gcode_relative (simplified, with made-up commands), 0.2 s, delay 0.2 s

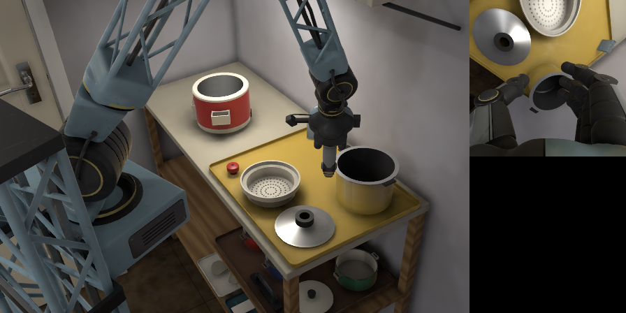R 585 -188 186, 28 18 -94, 81 49 33, 58, tips 0 -48 176, 30 33 178, 0 33 178, -30 33 178. Camera -299 -736 949, 57 57 -59, 66 -75 -8

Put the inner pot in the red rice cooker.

G91 G1 X-1.0 Y-7.3 Z-0.5 A-0.1 B-0.3 C-0.8 S41.8
M100 (thumb) 0.0 -1.6 0.0
M100 (index) 0.0 -1.9 -0.1
M100 (middle) 0.0 -2.0 -0.1
M100 (ring) 0.0 -2.0 -0.1
